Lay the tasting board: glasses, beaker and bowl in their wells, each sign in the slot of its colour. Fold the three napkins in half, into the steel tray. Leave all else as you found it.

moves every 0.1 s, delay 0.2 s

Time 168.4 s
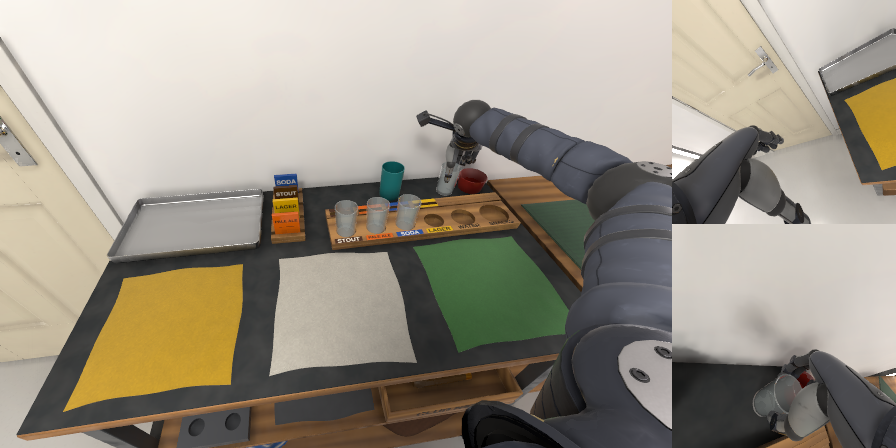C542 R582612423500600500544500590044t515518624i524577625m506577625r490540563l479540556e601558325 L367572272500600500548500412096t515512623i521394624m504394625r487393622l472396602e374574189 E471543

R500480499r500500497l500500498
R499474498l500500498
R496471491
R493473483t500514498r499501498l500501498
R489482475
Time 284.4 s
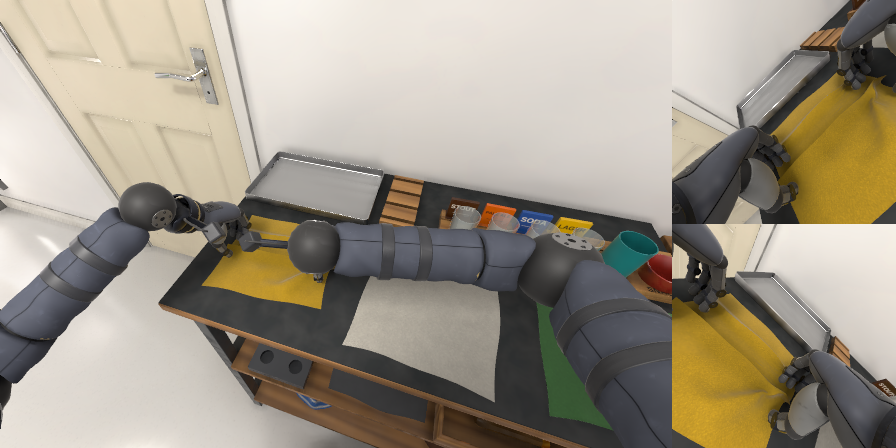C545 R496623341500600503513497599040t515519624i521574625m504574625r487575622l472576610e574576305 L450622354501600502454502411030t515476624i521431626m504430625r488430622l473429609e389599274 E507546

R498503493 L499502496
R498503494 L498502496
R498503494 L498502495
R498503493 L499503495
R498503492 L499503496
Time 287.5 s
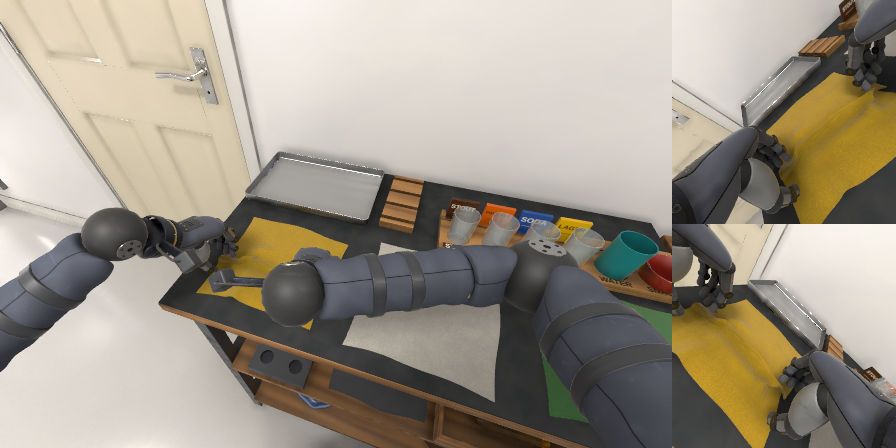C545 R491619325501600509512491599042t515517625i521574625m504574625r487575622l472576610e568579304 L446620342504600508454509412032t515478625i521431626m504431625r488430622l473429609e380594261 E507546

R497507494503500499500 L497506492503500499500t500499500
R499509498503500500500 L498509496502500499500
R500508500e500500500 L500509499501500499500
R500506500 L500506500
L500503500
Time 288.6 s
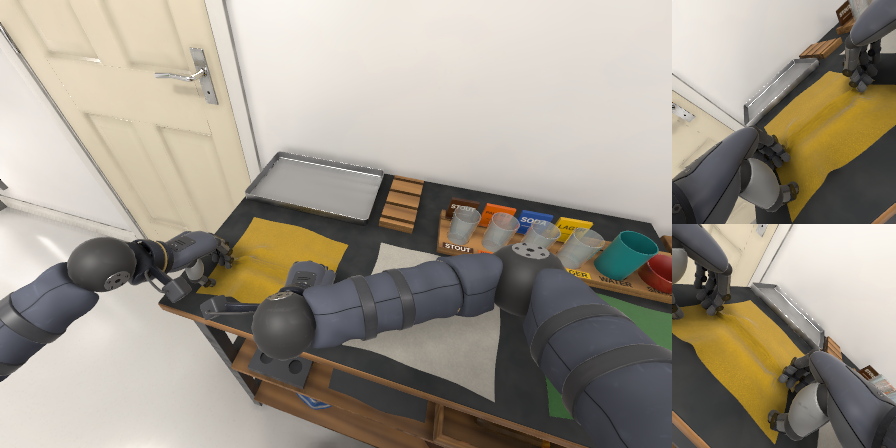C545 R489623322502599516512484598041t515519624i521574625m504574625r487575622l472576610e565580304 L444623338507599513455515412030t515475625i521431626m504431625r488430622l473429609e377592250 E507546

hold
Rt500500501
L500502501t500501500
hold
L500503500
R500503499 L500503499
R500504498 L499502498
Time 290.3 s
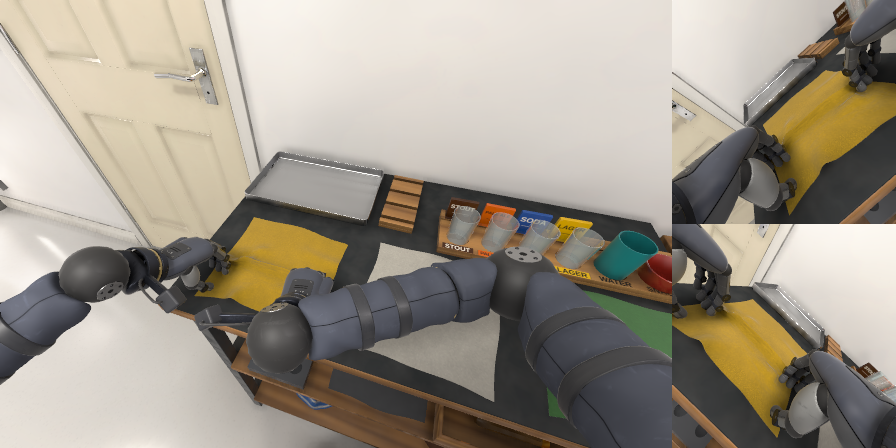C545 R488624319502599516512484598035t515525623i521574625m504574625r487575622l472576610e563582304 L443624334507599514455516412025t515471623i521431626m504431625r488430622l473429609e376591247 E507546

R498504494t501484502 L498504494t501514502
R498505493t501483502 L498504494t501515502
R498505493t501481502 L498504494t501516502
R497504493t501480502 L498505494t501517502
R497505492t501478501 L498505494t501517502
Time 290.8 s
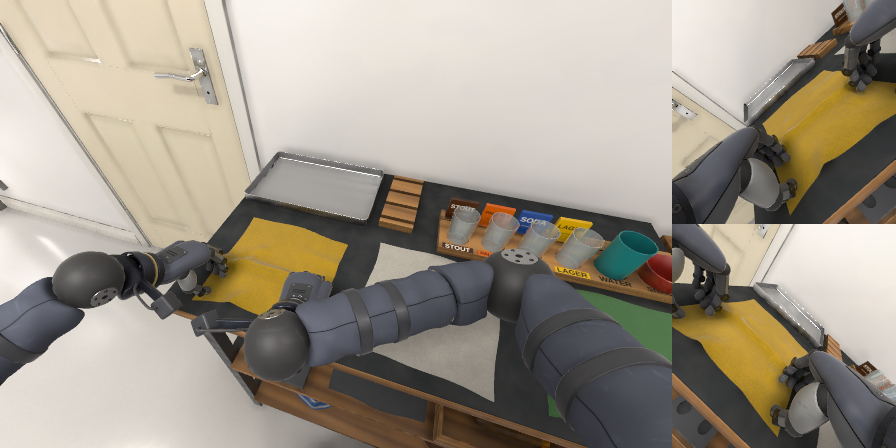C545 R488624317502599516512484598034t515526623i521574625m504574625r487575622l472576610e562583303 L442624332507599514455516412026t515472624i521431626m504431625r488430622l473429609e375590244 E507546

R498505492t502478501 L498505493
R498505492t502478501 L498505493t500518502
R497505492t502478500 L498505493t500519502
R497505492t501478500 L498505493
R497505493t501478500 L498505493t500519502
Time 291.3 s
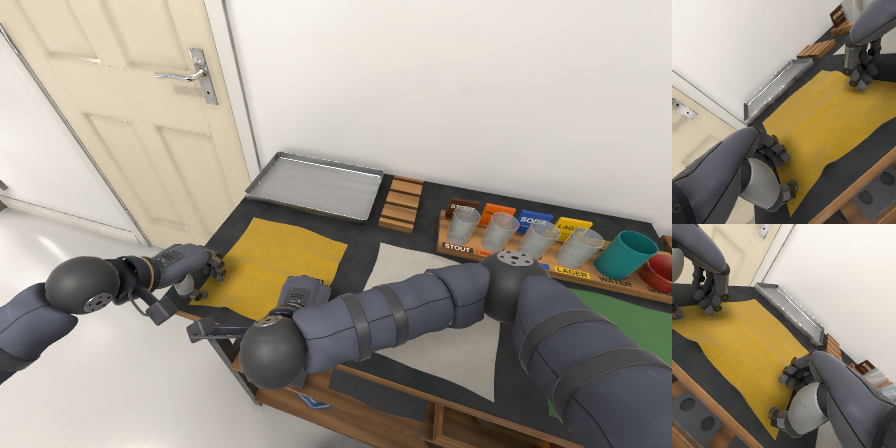C545 R487623315502599516513484598037t515522624i521574625m504574625r487575622l472576610e561583303 L442624330507599514455516412027t515473624i521431626m504431625r488430622l473429609e375589242 E507546

R497505493t501479500 L498505494
R498505493 L498505494t500518501
R498505494t501481500 L498506495
hold
Rt500483500
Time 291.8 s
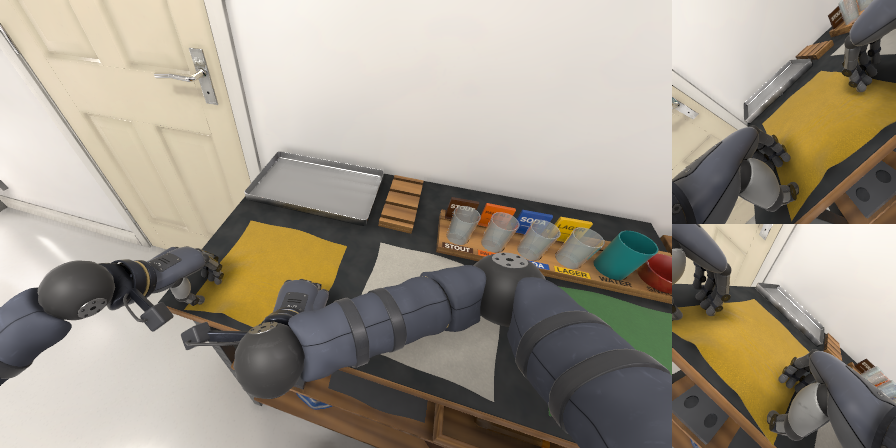C545 R486623313502599516512484598042t516517624i521574625m504574625r487575622l472576610e560584303 L441623328507599514455516412031t515476625i521431626m504431625r488430622l473429609e374589240 E507546

L499506497
Rt500484501 Lt501514501
Rt500485501 Lt501513501
Rt500486501 L499506498t501512501
R499505497t501480499i500505500m500505500r500505500l500506500 L499505498t501520499i500492500m500492500r500491500l500491500
R499502497t501479499 L499503498t502523499i500490500m500490500r500490500l500490500
R499499498 L500499499t502523498l500491500
R499494499499500499500t500483498 L500494499499500500500t501520499
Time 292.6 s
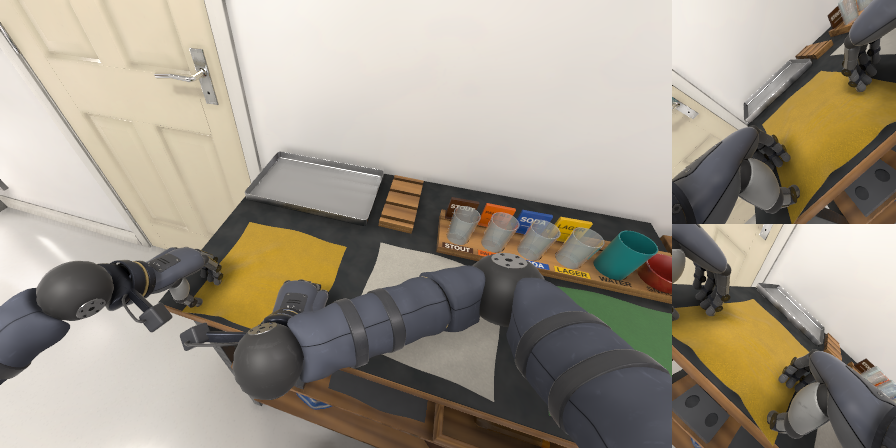C545 R486623312502599516512484598043t515518625i521575625m504575625r487576622l472578610e559584303 L441623328507599514455515412036t515480625i521429626m504429625r488429622l473427609e374588240 E507546

R501491502t499492499 L502491503499501500500t501511499
R504492509498501500500t499511500 L504492510499501501500t499492501
R506496515497501501500t499516501 L506496515498501502500t499484501
R507499517497501501500t500515501 L506498517497501502500t499484501
R507500517497501500500 L506499518497501501500t499491500
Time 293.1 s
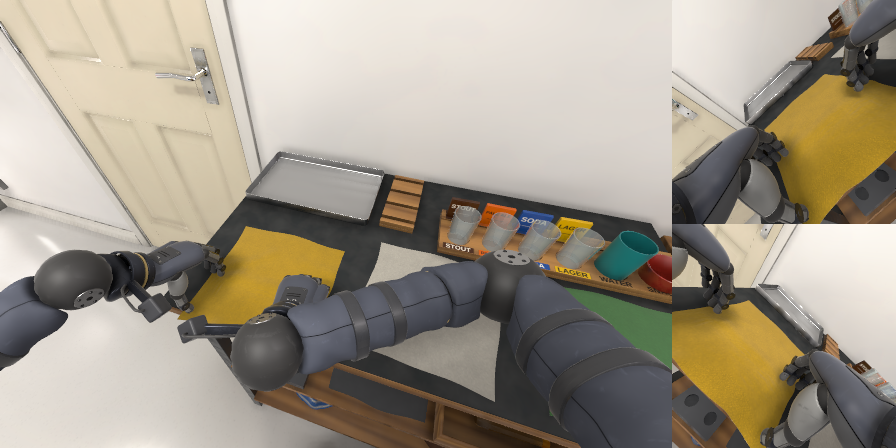C545 R487620314502599513513486598065t515499624i521579625m504579625r487580622l472582610e560583304 L442620330506599512454513412066t516502624i521421626m504421625r488421622l473418609e374586244 E507546

R506500516497501500500t500503500e510494502 L506500517498501501500
R506500516497501501500 L507500517498501501500
R507500516497501501500 L507500517497501501500
R507501516497501500500 L507501517497502501500
R506501517498502500500 L507501516498502501500
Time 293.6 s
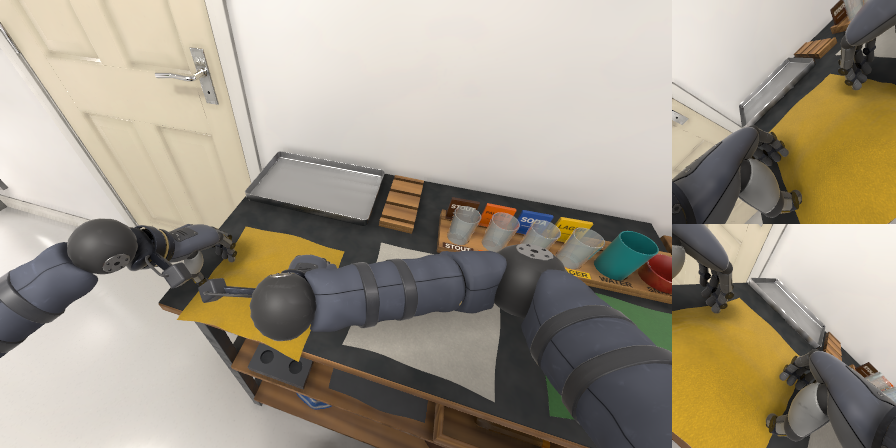C545 R490620322501600507515492599050t515514625i521579625m504579625r487580622l472582610e566581304 L445620339504600506452507412050t515486625i521421626m504421625r488421622l473418609e377589258 E507546

R505503514498501500500 L506503514498501501500
R504507509498501500500 L504507509
R503509504 L502509505
R501508501 L500508501
R500506500 L499506500
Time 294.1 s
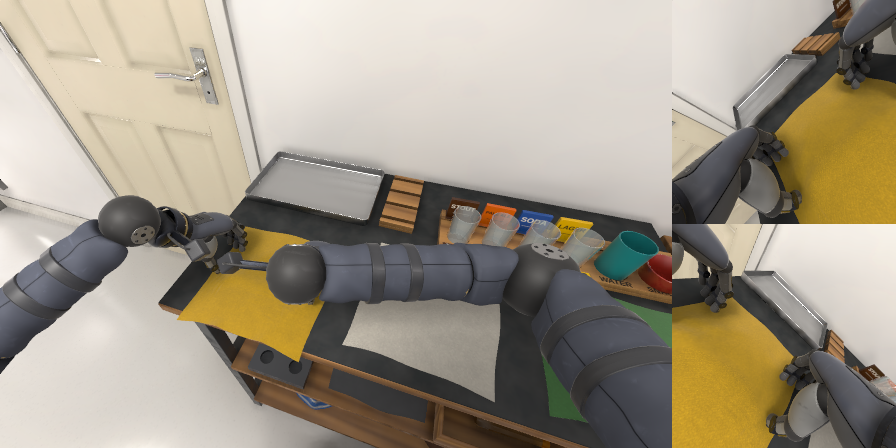C545 R494621330502600502517497599050t515514625i521579625m504579625r487580622l472582610e569580303 L448622346502600502450502413050t515486625i521421626m504421625r488421622l473418609e383594267 E507546

hold
hold
hold
hold
R500502500 L500502500
R500503500 L500503500
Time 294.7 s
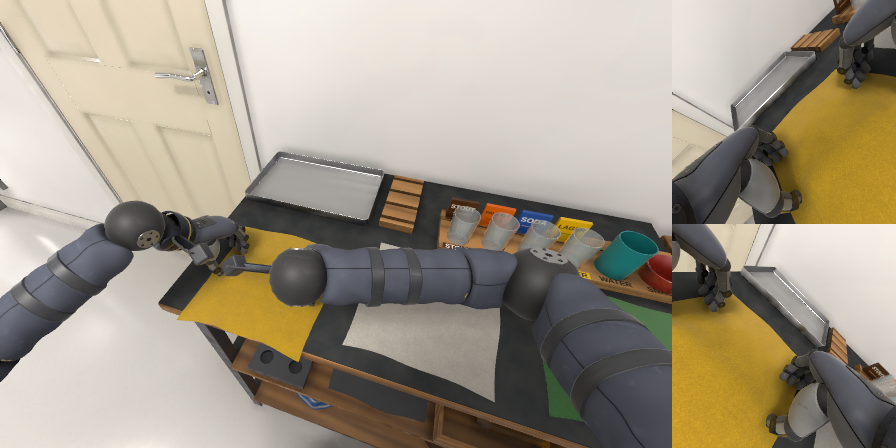C545 R494624330502600502517497598050t515514625i521579625m504579625r487580622l472582610e570582303 L448624347502600502450503413050t515486625i521421626m504421625r488421622l473418609e383595267 E507546

R500504500 L500504500t500499500
hold
R500505500
hold
R500504500500500500500
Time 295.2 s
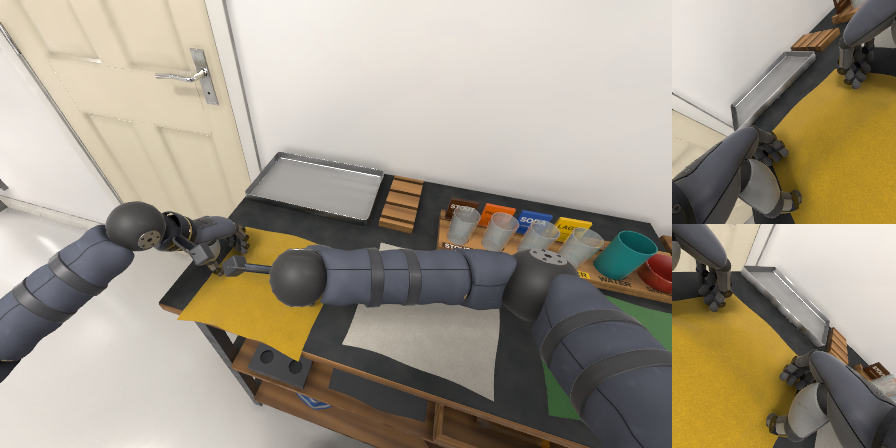C545 R494624330501600502517498598050t515515624i521579625m504579625r487580622l472582610e570582303 L448624347502600502450503413050t515486624i521421626m504421625r488421622l473418609e383595267 E507546

L500504500500501500500
hold
Rt501502500i500499500m500499500r500494500l500494500 L500503501500500500500t501498500i500501500m500501500r500506500l500506500
R500505500t501507499i500496499m500498499 Lt501493499i500504499m500502499l500507500
R500505501t500501500i500499500m500499500l500496500 Lt501488498i500506499m500503499
R501504502t501506500i500497500m500498500r500497500l500497500 L501503501t501485498i500507499m500504499r500502500
R501504503t501500500i500501500m500500501r500499500 L501503502t501489499i500504500m500503500r500502500l500502500
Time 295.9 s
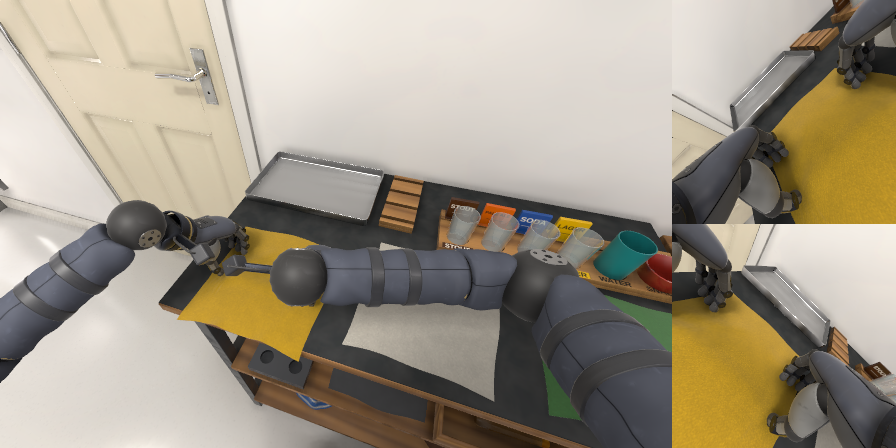C545 R493624330501600502517498598048t514515624i521578625m504579625r487576622l472578610e570582303 L448624347501600502450502413049t515486624i521422625m504422625r488425622l473423609e383595268 E507546

R501504503t501506500i500498500m500499500r500499500 L501503503t501488499i500505500m500504500r500503500l500503500
Rt501500500i500498500m500497500 L501503503t501493499m500504500r500504500l500504500
R501504503t501504500i500499500m500499499r500498500l500499500 L501503503t501489498i500505499m500504500r500504500l500504500
Rt501509500i500497500m500498500l500498500 L502503503t500493499i500503500m500504500r500504500l500504500
R501504503t501506500i500496500m500495500l500499500 L502503503t500491499i500504500m500503500r500503500
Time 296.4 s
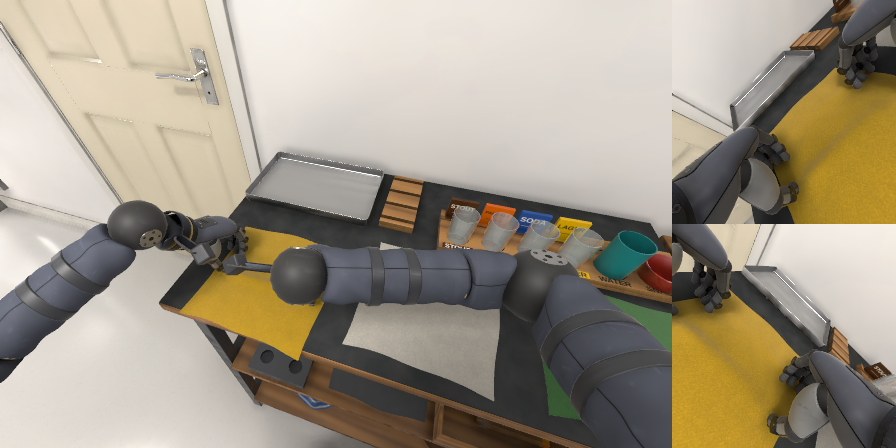C545 R494624331501600502517498599047t514515624i521576625m504577625r487573622l472575610e570582303 L448625347501600502450502413031t515475623i521431625m504427624r488429622l473427609e384595268 E507546

R502504503t501506500i500499500m500499500r500498500l500498500 L501503503t500491499i500504500m500504500r500503500l500503500
R502504504t501502500i500499500m500498500 L501504503i500504499r500503500l500503500
Ri500496500m500495500r500497500l500497500 Lt501491498i500504499m500504500r500504500l500504500
R501504504m500495500 L501504503t501494499r500504500l500504500
R501504504t500503500i500496500m500495500r500497500l500497500 L501504503t501493499i500503500m500503500
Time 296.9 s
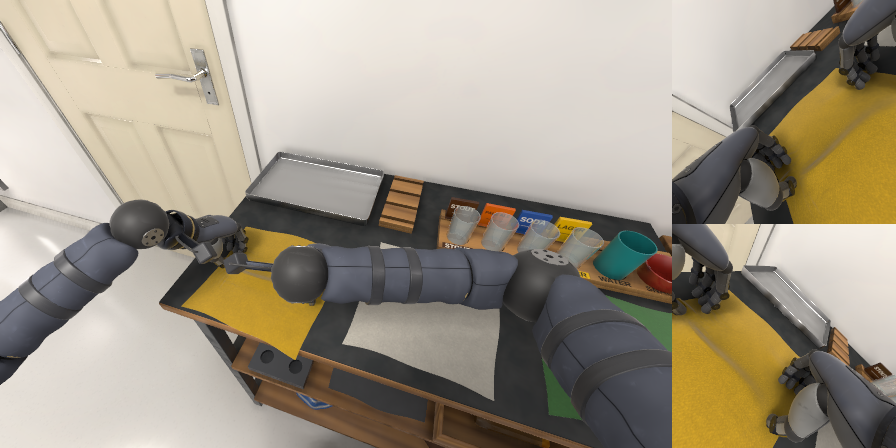C545 R494624331501600502517498599045t515513624i521573625m504573625r487570622l472572610e570582304 L449625348501600502450502413018t515468623i521437624m504433624r488434622l472432609e384596269 E507546

Rt501505500i500501500m499500500r500496500l500496500 Lt500497499m500502500r500503500l500502500
R502504503t501510500i500499500m500499500 L501504502t500495499i500503500m500503500l500502500
Rt501504500i500498500m500499500r500497500l500497499 Lr500502500l500502500
R502504504t501509500r500498500l501497499 L500504502t500496499i500502500m500502500r500502500l500502500
Rt500504500m500498500 L500504502t500496499i500503500m500502500r500502500l500502500
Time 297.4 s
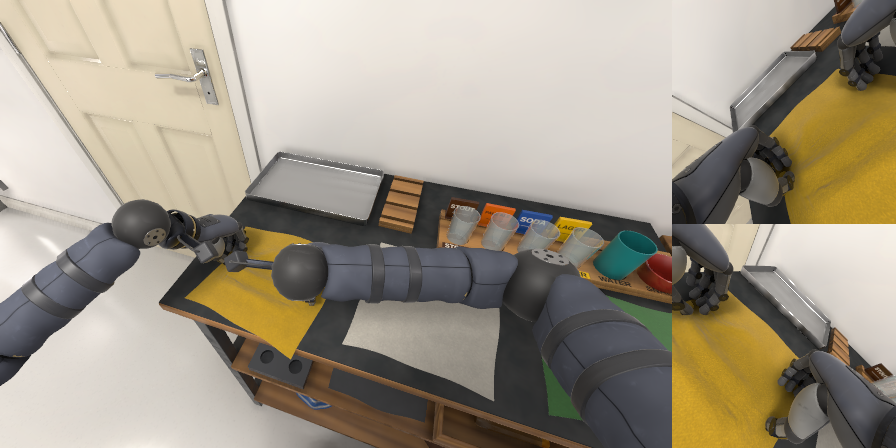C545 R494624332501600501517498599044t515510625i521569625m504568625r487565622l472568610e570582303 L449625349502600503450503413007t516462622i521441624m504437624r488439622l472437609e385596269 E507546

R501504504i500496500m500495500r500497500l500498500 L500504502t500496499m500502500r500502500l500502500
R501504504i500496500m500495500 L500504502t500496499m500502500r500502500l500502500
R502504504i500496500m500495500r500494500l500496500 L500504502t501496499i500502499m500502500r500502500l500502500
Rt500505500i500495500m500495500r500494500l500496500 L500504502t501496499i500502499m500502500r500502500l500502500
Rm500495500r500494500l500496500
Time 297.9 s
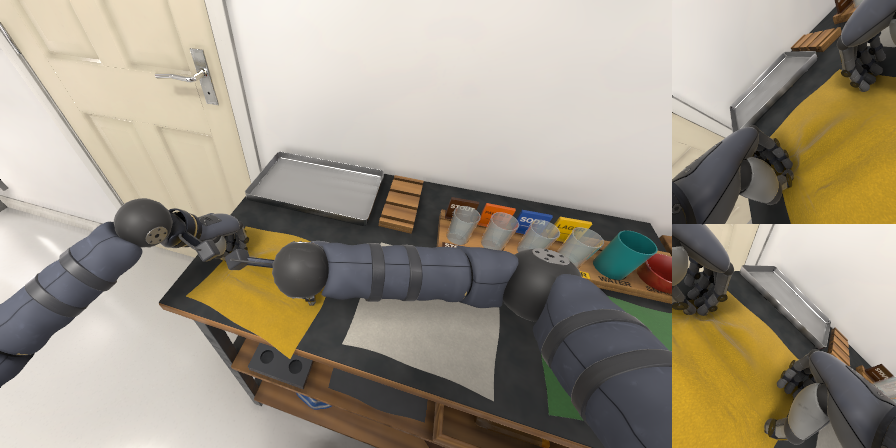C545 R494625333501600501517499599041t515508625i521564625m504563625r487562622l472564609e570582303 L450625350502600503450503413001t516459621i521444624m504440624r488442622l472440609e385596269 E507546

R501504503t500506500i500495500m500495500r500494500l500496500 Lt500497499r500501500
Ri500495500m500495500r500494500l500496500 Li500502500
Ri500495500m500494500r500494500l500496500 Lm500501500
Rt500506500i500495500m500494500r500494499l500496500 Lr500501500l500501500
Ri500495500m500499499l500495500 L499504500m500502501
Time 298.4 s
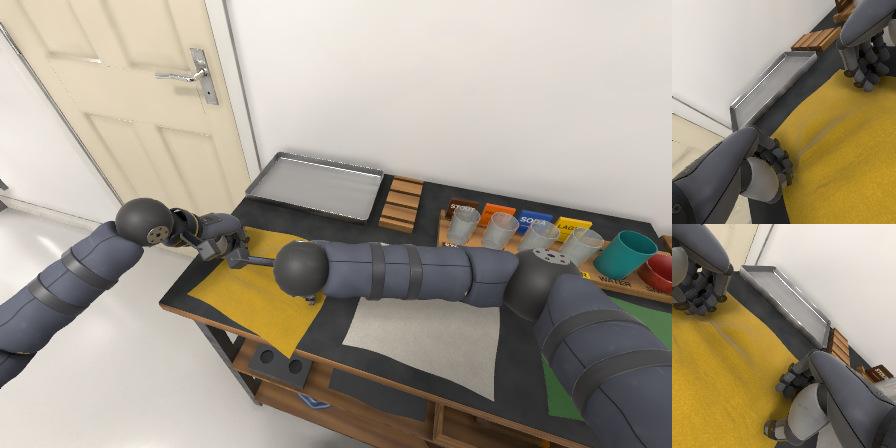C545 R494624333501600502517498598036t515507625i521557625m504557626r487553622l472558609e570582303 L450625350502600503450503414000t516456621i521445623m504442623r488444622l472442609e385597270 E507546

Ri500495500l500495500 Lt500497500
Ri500494499l501495500 Lt500497499r500501500
Rt500511500i500498499m500499500 L499505500t501496499i499503500m500502500l501501500
Rt500517499i500496499m500496500 Lr500502500l501502500
Rt501523498i500495498m500494499 Lt501496499m500502500
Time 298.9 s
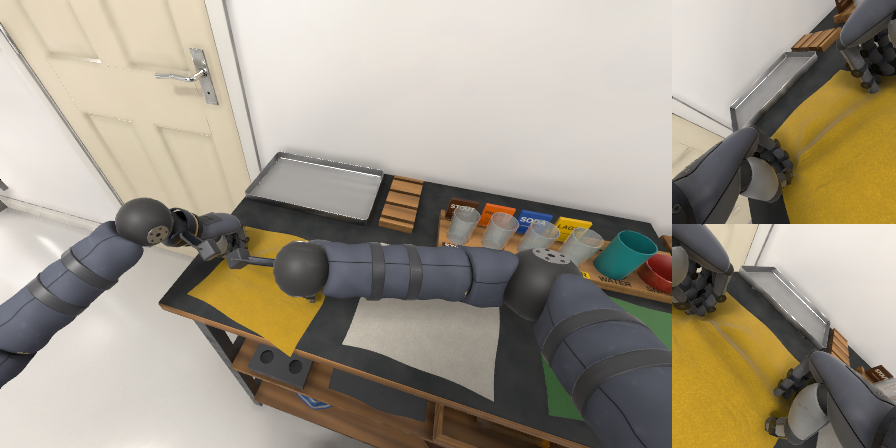C545 R494624333501600502517498599028t515510624i521550626m504555625r487547621l472551609e570582303 L450625350502600503450503414000t516456621i521445624m504443624r488445622l472443609e385597270 E507546

Rt501525496i500494497m500493498 Lt501496499i500503499m500503500
Rt501522496i499494497m501494498 Ll500501500
Rt501517496m501495499 Li500504499r500501500
Rt501512498 Lt501495498
Rm500497500 Lm500503499l500501500
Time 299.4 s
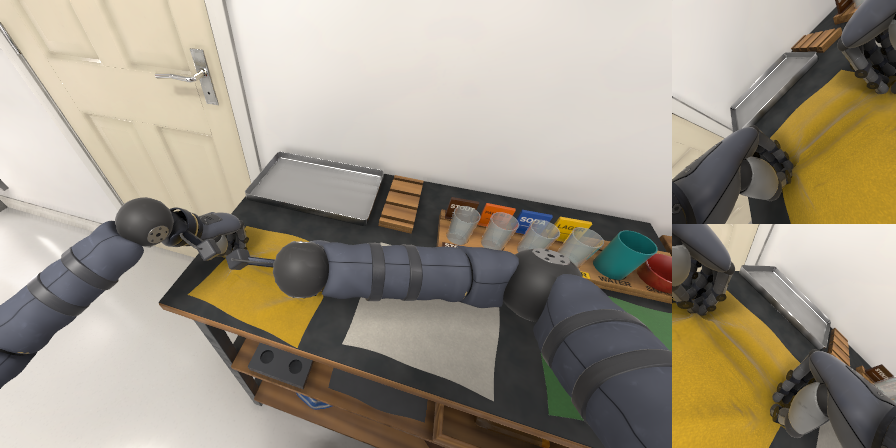C545 R494625333501600502517498599002t515528623i520542622m504547624r487547621l473549609e570582303 L450625350502600503450503414000t515455621i521446624m504444624r488447622l473445609e385597270 E507546

Lr500501500
Rt501512497m500496499 Li500505498
R501503502 L499505500
R501502502t501513497 L499504500
R501500501 L500502500
R501498500 L500500499
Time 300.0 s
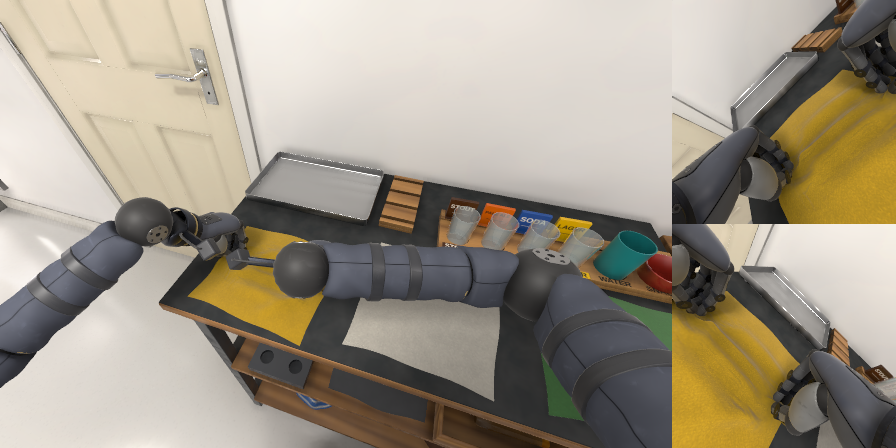C545 R494625333501600502517498599000t515529624i520543623m504546625r487547621l473549609e570582303 L450625350502600503450503413000t515455621i521446624m504446624r488449622l473446609e385597270 E507546

R501496500 L500497499
R500494500i500495498 L500494500
R500493500 L500493500
R500493500 L500493500
R500494500t501511497 L500493500
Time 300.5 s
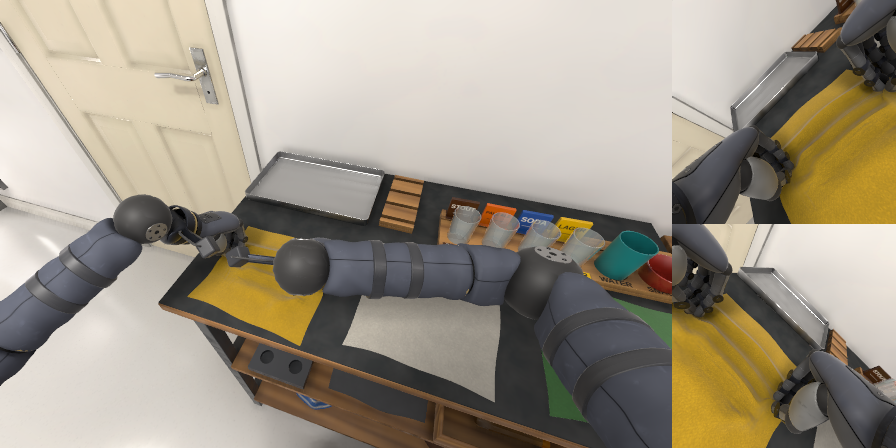C545 R495623333501600502517498598000t515531624i520545623m504546625r487547621l473549609e570581303 L450624350501600502450502413000t515454621i522446624m504446624r488449622l473446609e385596270 E507546

R500495500t501511497 L500494500t500509504i499498501m500498502r500501500l500501500
R500497500 L500497500t500505504i499502501m500502502r500504500l500505500
L500499500t500503503r500501500l500501500
Lt501498500m500502500r500499500
Lt501493498i500504499m500502499
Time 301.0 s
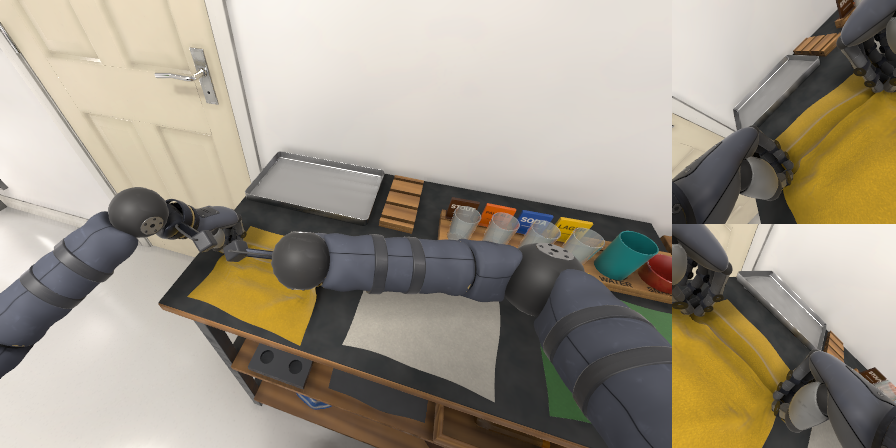C545 R494620333501600502517498598000t516533624i520545624m504544624r487547621l473549609e570580304 L450620350501600502450502413000t515460624i521445625m504445625r488450622l472448610e385595271 E507546

Rt501509497i500496498m500500499r500501501l499501501 Lr500498500l500498500
R500499499t500500499i501508502m499512502r499510502l497510502 L500499500t500504500i500494500m500492501r499491501l498490501
R500498499t500486501i501523504m499524503r499527502l497523502 L500499499t500521501i500481501m500484501r499479501l498480502
R500497499t499477501i501538502m500533501r500534500l500530500 L500498499t500528501i501475501m500473501r500476500l500472500
R500497499500501500500i499526500r500525499l501523499 L500498499500501500500t500525500i500477500m500481500r501483499
